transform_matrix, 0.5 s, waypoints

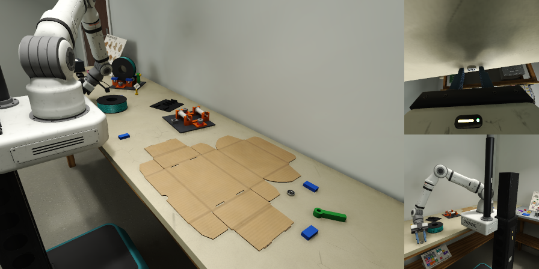R 202 505 836, -69 16 -71, -22 -97 0, 35. Base. Camera -55 -822 1294, 57 68 -46, 78 -62 5
matrix: 0.687 -0.224 -0.691 0.202 -0.158 -0.975 0.159 0.505 -0.709 0.000 -0.705 0.836; gripper: 0.035
base: 0.000 0.000 0.000

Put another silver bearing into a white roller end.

matrix: 0.688 -0.224 -0.690 0.201 -0.158 -0.975 0.159 0.505 -0.708 0.000 -0.706 0.838; gripper: 0.000
